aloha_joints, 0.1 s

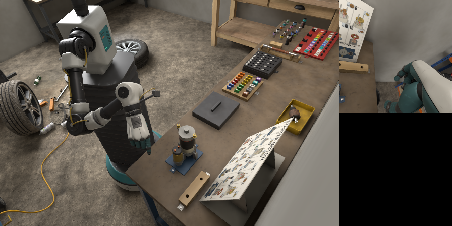R joints 12 46 121 8 -109 64, 412 -483 254, 6 -11 -99, 50 -86 12, 32, tips 15 14 124, 15 79 125, 6 44 74, -10 40 66, -22 39 59. Torso joints 441. Base. Camera 684 -927 970, -23 64 -73, 97 24 -10
[0.203, 0.806, 2.105, 0.147, -1.900, 1.118, 0.34, 0.015, 0.014, 0.124, 0.015, 0.079, 0.125, 0.006, 0.044, 0.074, -0.010, 0.040, 0.066, -0.022, 0.039, 0.059, 0.441, 0.000, 0.000, 0.000]

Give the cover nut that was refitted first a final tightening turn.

done
